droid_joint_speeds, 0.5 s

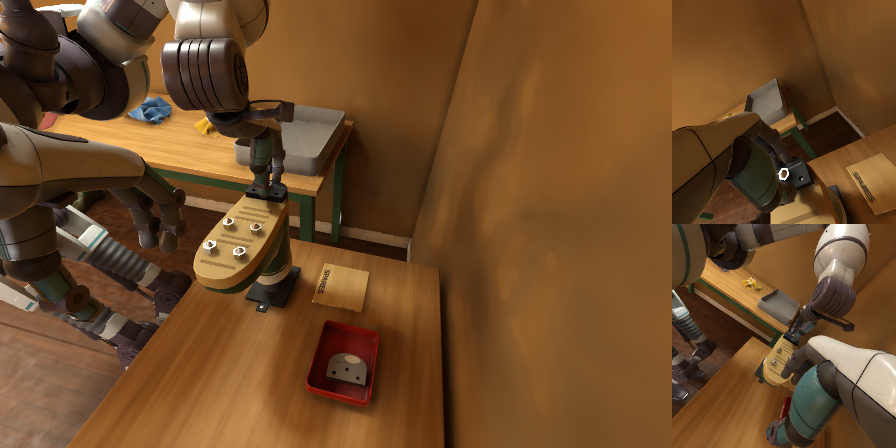R joints -4 92 58 119 131 -84 -44, 485 -374 394, -1 0 -100, 16 99 0, 72, tips 21 12 153, 30 105 155, 6 104 154. L joints 164 4 -120 111 123 -94 173, 544 -49 300, 1 0 -100, -4 -100 0, 30, tips 21 -33 153, 33 -82 154, 9 -83 154. Torso joints 388. Camera 699 -571 632, -2 77 -64, 100 6 5

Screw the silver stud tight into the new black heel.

[0.00, 0.00, 0.00, 0.00, 0.00, 0.00, 0.00, 0.39, 0.000, 0.000, 0.000, 0.000, 0.000, 0.000, 0.000, 0.000, 0.000, 0.00, 0.00, 0.00, 0.00, 0.00, 0.00, 0.00, 0.84, 0.000, -0.015, 0.000, 0.000, 0.013, 0.000, 0.000, 0.013, 0.000, 0.000]
